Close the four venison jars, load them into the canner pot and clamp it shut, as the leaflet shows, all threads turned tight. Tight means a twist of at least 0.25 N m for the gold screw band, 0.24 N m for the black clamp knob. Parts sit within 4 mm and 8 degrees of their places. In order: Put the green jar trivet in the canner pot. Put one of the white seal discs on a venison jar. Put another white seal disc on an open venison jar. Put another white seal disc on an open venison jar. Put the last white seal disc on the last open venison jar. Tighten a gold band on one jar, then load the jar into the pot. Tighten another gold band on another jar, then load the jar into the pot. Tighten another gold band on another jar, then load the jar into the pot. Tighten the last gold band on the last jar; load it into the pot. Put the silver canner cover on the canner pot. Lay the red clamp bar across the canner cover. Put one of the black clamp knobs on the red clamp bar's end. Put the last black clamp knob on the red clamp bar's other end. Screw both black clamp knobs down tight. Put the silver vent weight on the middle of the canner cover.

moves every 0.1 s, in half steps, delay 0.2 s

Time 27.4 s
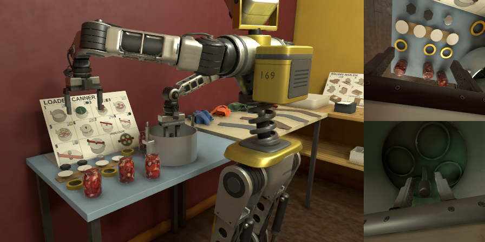C514 R490600546500600500411500454041e550519578 L410556507500600500573500569110e444492444

R500476500 L498520498500494500460
R500450500 L496540497500488500460
R504426503 L495560495500480500460
R513408504 L493580495500474500489
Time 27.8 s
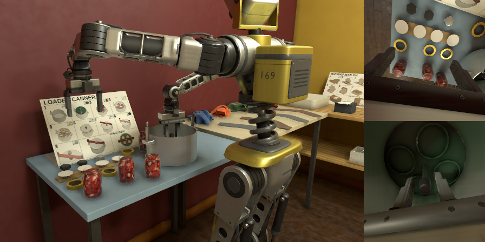C514 R490594546500600500411500454041e550516580 L410561507500600500569500572077e444494444

R532406512 L491592492500470500500
R555416522 L489598492500470500500
R578430532 L489598492502470500500e498536520
R593440537 L491594492502470502500
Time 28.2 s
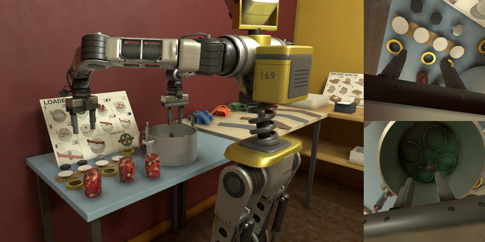C514 R498574548500600500411500454041e557504587 L408580505501600500552500585066e444503447

R601448540 L493582495500472502500
R602450541e607468537 L495568495500478500500
R591456536e599470526 L494546497500486500500
R574466527 L496524497500492500500
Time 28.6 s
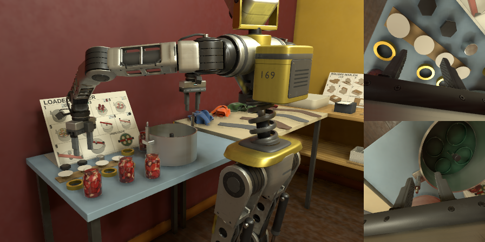C514 R519561557499600500411500454041e579497596 L406599504500600500533500594066e444511452

R551476519 L498510500
R528488511
R511496506
hold
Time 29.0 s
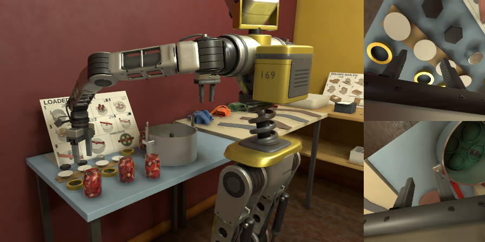C514 R531556561500600500411500454041e592494598 L406602504500600500530500595066e444513454

hold
hold
L500508500
L502518500
L502534500
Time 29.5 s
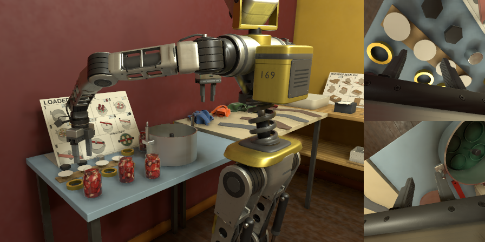C514 R531556562500600500411500454041e593494598 L406603504500600500530500595066e444514454

L500546502
L500540502
L500522500
L500508500
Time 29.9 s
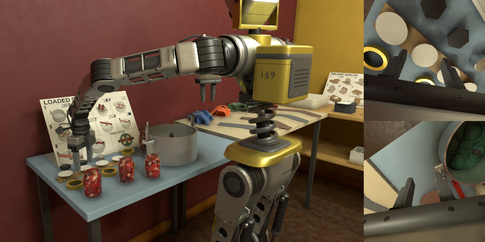C514 R531556562500600500411500454041e593494598 L406611504501600500530500595066e446519457

hold
hold
L500500500500500502483
hold
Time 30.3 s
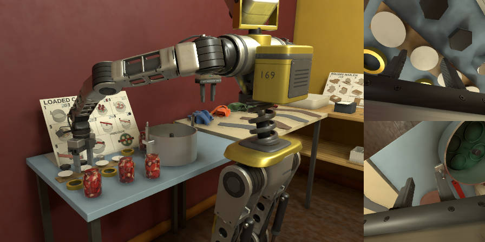C514 R531556562500600500411500454041e593494598 L406612504501600500530500595066e446520457

hold
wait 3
L500496498
L502490498
L511474496
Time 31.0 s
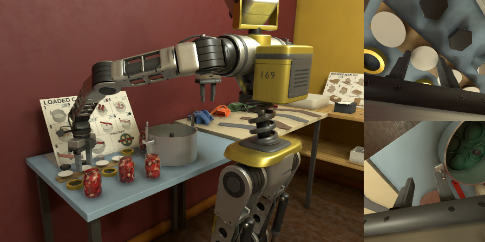C514 R531556562500600500411500454041e593494598 L406612504500600500530500595051e446519457

R502500500 L524456492
L539440485e492446444
L555432477e496442432
L566430471e501446425
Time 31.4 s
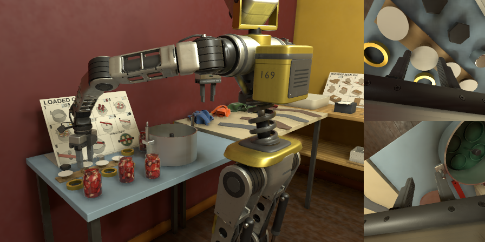C514 R531556562500600500411500454041e593494598 L410605503499600500530500595051e444512449

L575434469500500498500
L581442468
L583452466
L588468465
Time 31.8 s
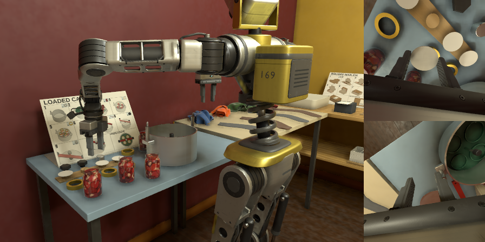C514 R531556562500600500411500454041e593494598 L425590496499600500530500595051e445502432

L589480465
L576488471
L557492476
L535496486
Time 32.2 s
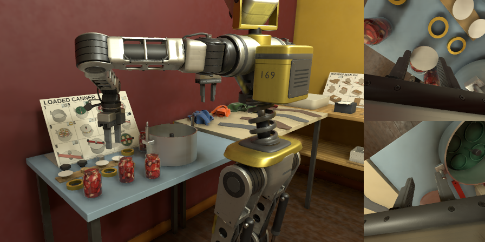C514 R531556562500600500411500454041e593494598 L444583489499600500530500595051e449502421

L518498493
hold
hold
hold
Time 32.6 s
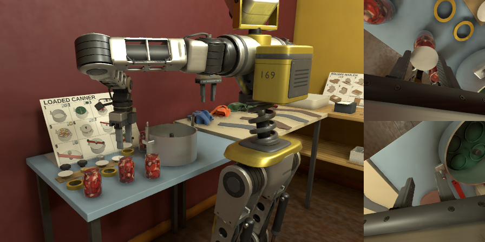C514 R531556562500600500411500454041e593494598 L451582486500600500530500595051e450502418

L500508500
L502516500e498496510
L502532502
L499544504
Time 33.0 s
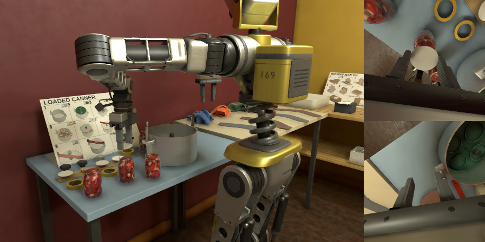C514 R531556562500600500411500454041e593494598 L451584486500600500530500595051e450502419

L500542500498500500500
L500530500
L500518500e499512504
Le503512496
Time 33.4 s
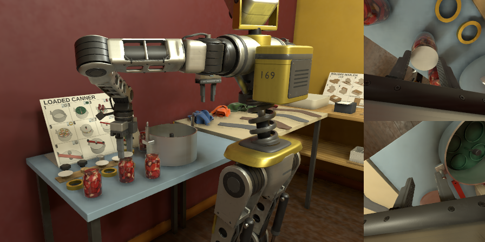C514 R531556562500600500411500454041e593494598 L451593486500600499530501595051e448504423

L500502500
hold
hold
hold
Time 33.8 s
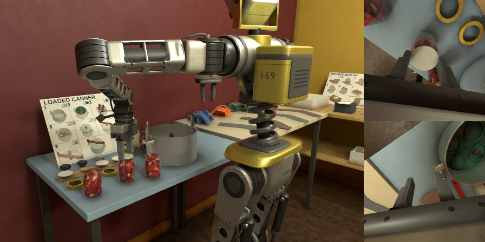C514 R531556562500600500411500454041e593494598 L451593486500600499530501595051e448505423

L500502500500500500510
hold
hold
hold
hold
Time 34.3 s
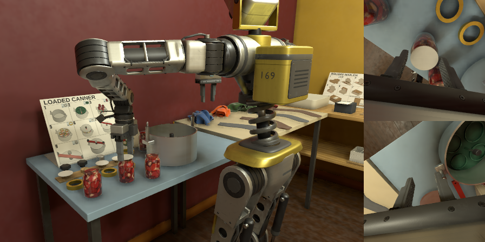C514 R531556562500600500411500454041e593494598 L451594486500600499530501595061e448505423

L498496502
L495492503502500500504
L488482512
L475476526
L453480545
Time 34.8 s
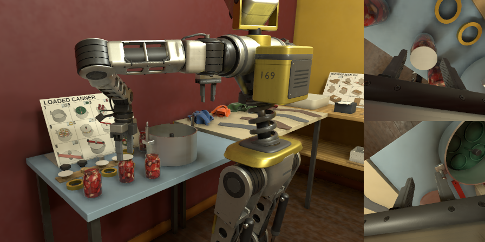C514 R531556562500600500411500454041e593494598 L449591487500600500530500595065e448505423

L437486560
L429504569
L429522571e485510585
L431542567e491518588
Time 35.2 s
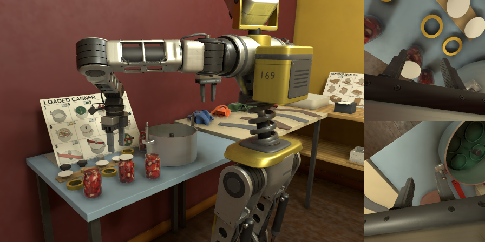C514 R531556562500600500411500454041e593494598 L437589500500600500530500595065e445504435

L436552562e497530587
L446550551
L458540539
L476524522
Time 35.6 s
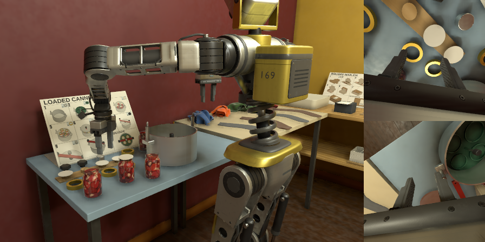C514 R531556562500600500411500454041e593494598 L423599513500600499530500595065e444510453

L488512510
hold
hold
hold
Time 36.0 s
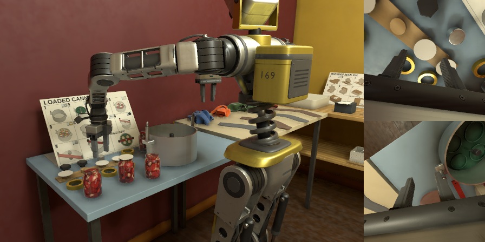C514 R531556562500600500411500454041e593494598 L420602517500600500530500595065e445513458

L500508500
L500518500
L500536502
L500546502
L502538500
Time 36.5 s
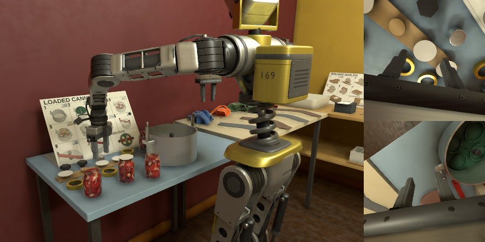C514 R531556562500600500411500454041e593494598 L420605517500600500530500595065e445516460

L500522500
L500510500
hold
hold
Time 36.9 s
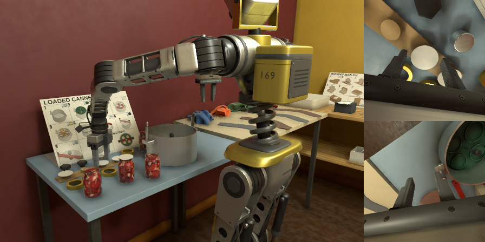C514 R531556562500600500411500454041e593494598 L420612517500600500530500595065e447520461

L500500500500500500483
hold
hold
hold
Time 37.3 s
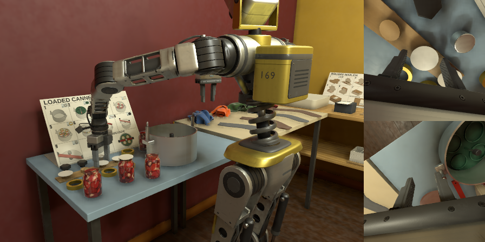C514 R531556562500600500411500454041e593494598 L420612517500600500530500595051e447520461

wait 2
L500496500
L502490498
L511474494
L524458490e489464472
L539444485e489450459
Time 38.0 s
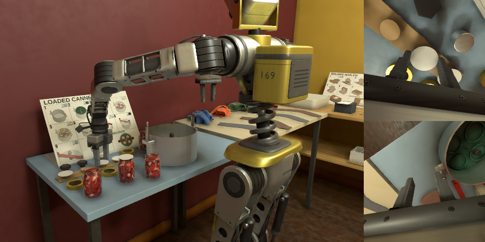C514 R531556562500600500411500454041e593494598 L420611517500600500530500595051e446518459

L555436477
L568434471
L575436469
L577440469
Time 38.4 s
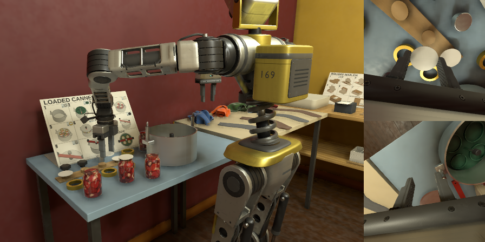C514 R531556562500600500411500454041e593494598 L430598512499600500530500595051e444507449

L579446467
L586460464
L590476463e506486467
L590488463e504492476
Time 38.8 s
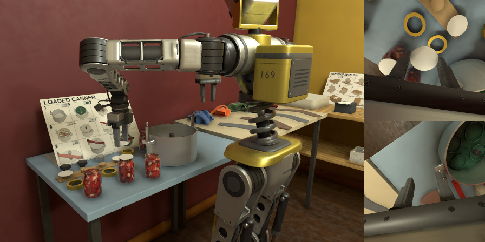C514 R531556562500600500411500454041e593494598 L448585505499600500530500595051e444502437

L588494465e503502482
L577498469e501500492
L559500476e500504498
L535500486e500506498
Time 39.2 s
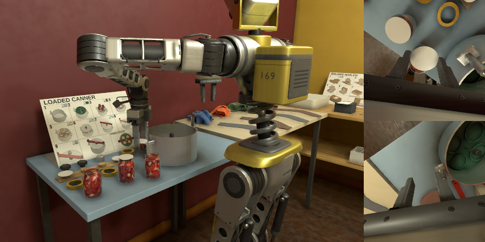C514 R531556562500600500411500454041e593494598 L467583497499600500530500595051e445502433

L516500493e500502498
L507500497500500498500e500498498
L502500500
hold
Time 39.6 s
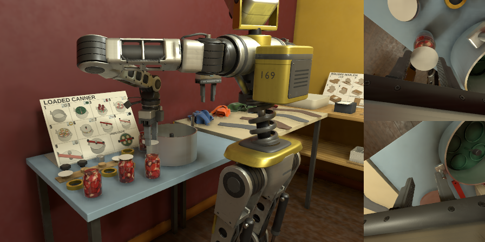C514 R531556562500600500411500454041e593494598 L474583494500600500530500595051e445502433

hold
L500506500
L500516500
L500532502
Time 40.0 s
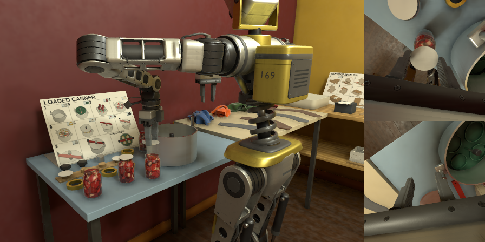C514 R531556562500600500411500454041e593494598 L474583494500600500530500595051e445502433

L500544502
L500542500500500498500
L500530500
L500516500
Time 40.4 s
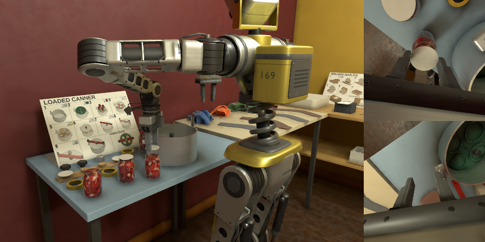C514 R531556562500600500411500454041e593494598 L474590494501600500530500595051e445506436

L500506500
L500502500
hold
hold
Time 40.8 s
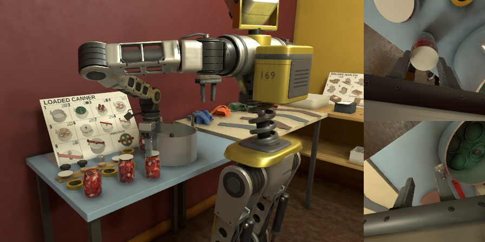C514 R531556562500600500411500454041e593494598 L474593494501600500530499595051e445507436

L500500500500500500511
hold
hold
hold
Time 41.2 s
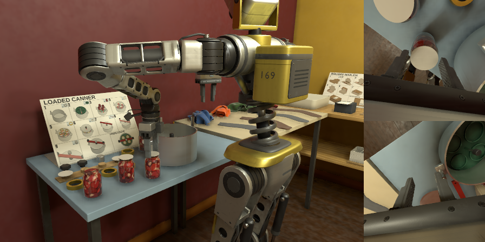C514 R531556562500600500411500454041e593494598 L474594494501600500530499595062e445507436

hold
L500496500
L500486500
L498466502
L493448505500500500503
L481440517e503468494
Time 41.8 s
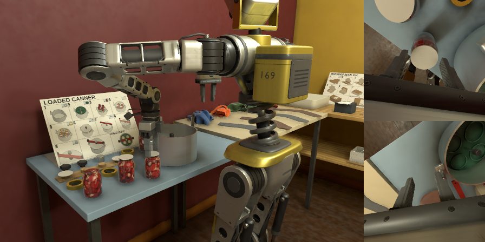C514 R531556562500600500411500454041e593494598 L474591495501600500530499595062e445505435

L466442531
L445460549
L428482562500500502500
L419506569
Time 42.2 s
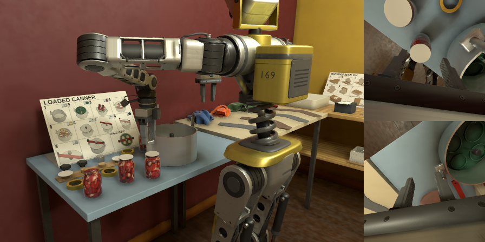C514 R531556562500600500411500454041e593494598 L466578501501600500530499595065e445500436

L419524569e495506564
L421542567e498512571
L426560564
L431570559
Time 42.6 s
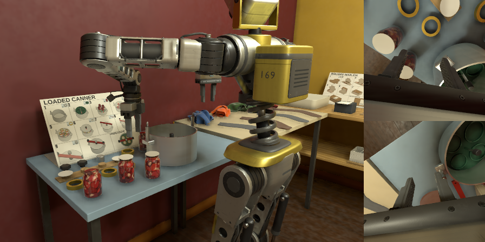C514 R531556562500600500411500454041e593494598 L450581515501600500530500595065e444501450

L438572552
L455564539
L471552525
L484536511
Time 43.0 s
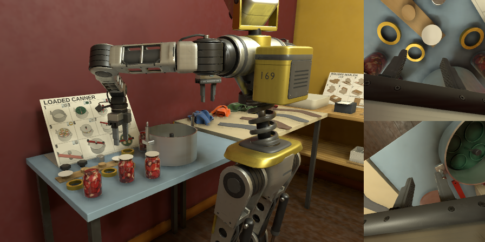C514 R531556562500600500411500454041e593494598 L436596527501600500530500595065e445511464

L493518503
L498506502
L500502500
hold
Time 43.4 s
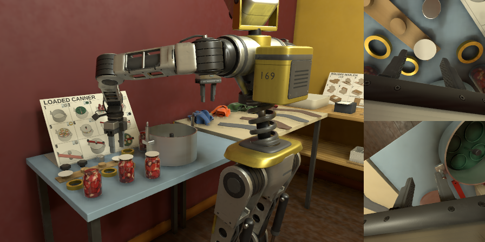C514 R531556562500600500411500454041e593494598 L433602529501600500530500595065e447514467

hold
L500508500
L500516500
L500534502
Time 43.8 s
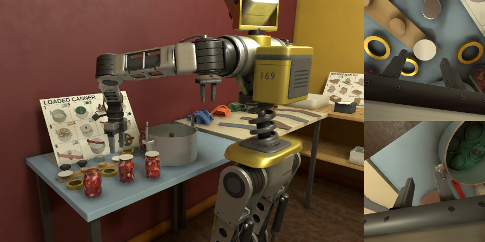C514 R531556562500600500411500454041e593494598 L433603529500600500530500595065e447515467

L500548502
L500540500
L500522500e505506507
L500508500
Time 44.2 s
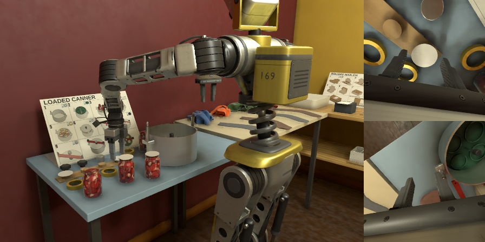C514 R531556562500600500411500454041e593494598 L433612530500600500530500595065e448520469

hold
hold
L500500500500500500483
hold
hold
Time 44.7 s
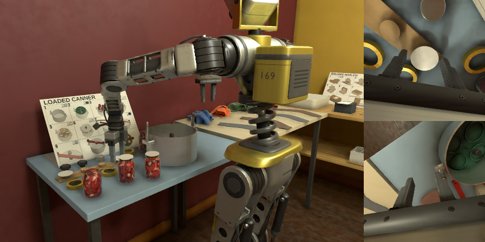C514 R531556562500600500411500454041e593494598 L433612530500600500530500595057e448520470

hold
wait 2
L500496500
L502490502
L506474509
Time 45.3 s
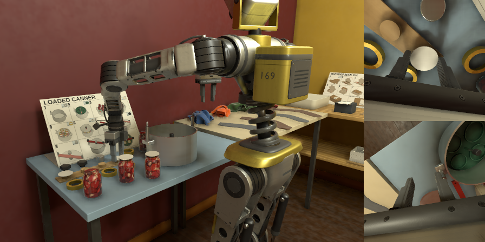C514 R531556562500600500411500454041e593494598 L433612530500600500530500595051e448519470

L513458521
L520442536
L530434550
L534430559
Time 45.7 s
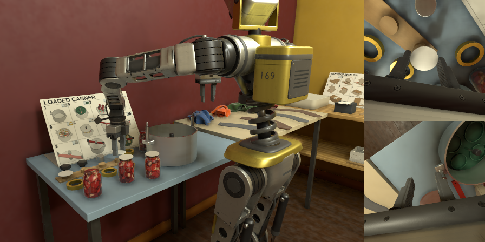C514 R531556562500600500411500454041e593494598 L436603534500600500530500595051e448515471

L539432564e514466545
L542442570e522470557
L544454575
L545466579
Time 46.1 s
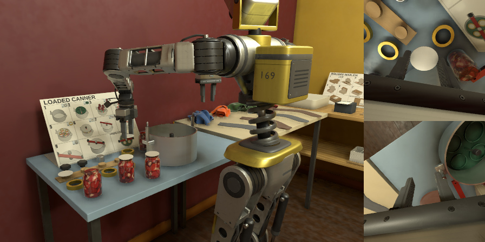C514 R531556562500600500411500454041e593494598 L444589548500600500530500595051e451508481

L545476579
L541486568
L531492552
L519496532
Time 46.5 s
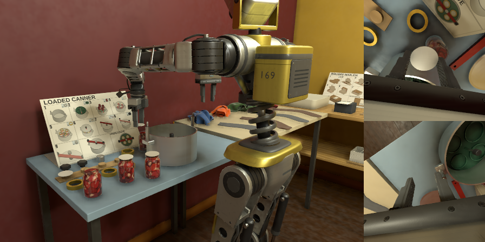C514 R531556562500600500411500454041e593494598 L454583565500600500530500595051e461509496

L510498514
L503500505
hold
hold
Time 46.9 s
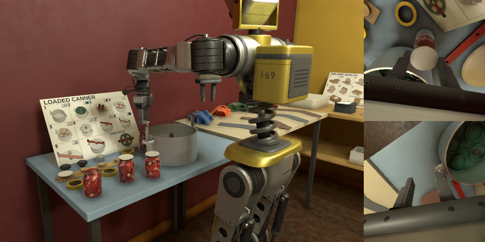C514 R531556562500600500411500454041e593494598 L457582570500600500530500595051e464510500

L498500500
hold
L500506500
L500516500
L500532502
L500544502
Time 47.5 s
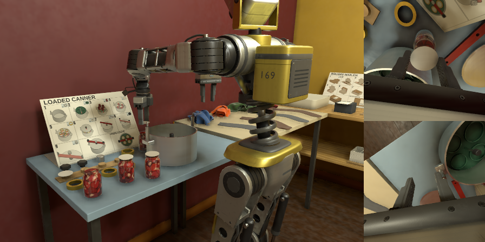C514 R531556562500600500411500454041e593494598 L457585570500600500530500595051e465511500

L500542502500500498500
L500532500
L500518500
hold
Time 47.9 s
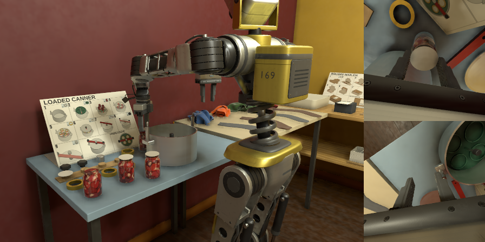C514 R531556562500600500411500454041e593494598 L457593570501600500530499595051e467516502

hold
L500502500500500500511
hold
hold
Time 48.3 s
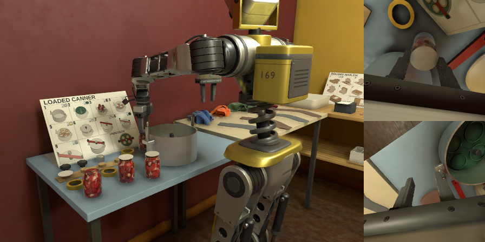C514 R531556562500600500411500454041e593494598 L457593570501600500530499595062e468517502

hold
L500498500
L500494500e498490500
L498488500e496486499
L493476493e486480489
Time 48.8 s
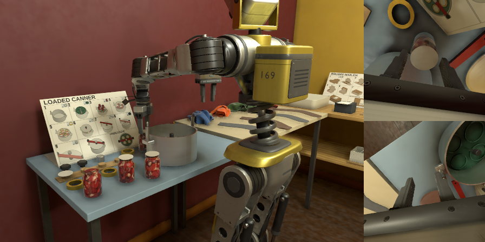C514 R531556562500600500411500454041e593494598 L457593570501600500530499595062e467516502

L485466481500496502504
L467470460499492504500
L452484439499488506500
L435500421499486508500
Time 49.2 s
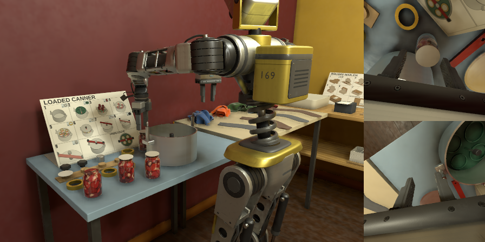C514 R531556562500600500411500454041e593494598 L453587565499600500527500596066e462511496

L426512412499484508500e452488427
L423522405499482508500e458492426
L421524405498482510500e466494429
L421522405498482510500e472494428
